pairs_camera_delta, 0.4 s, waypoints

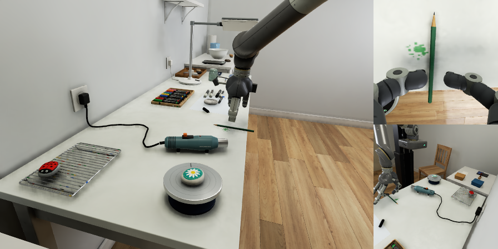R 191 -29 907, -6 87 48, 33 -44 84, 21, tips 0 -23 158, 30 116 164, 0 21 160, -30 125 157. Camera 388, 3 -91 -41

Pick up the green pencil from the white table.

position x=+0 y=+3 z=+2 rotation rx=+0.2 ry=+0.0 rz=+0.0 grip=+1 thumb thumb_x=+0 thumb_y=+0 thumb_z=+0 index index_x=+0 index_y=+7 index_z=-6 middle middle_x=+0 middle_y=+1 middle_z=+0 ring ring_x=+0 ring_y=+0 ring_z=+0
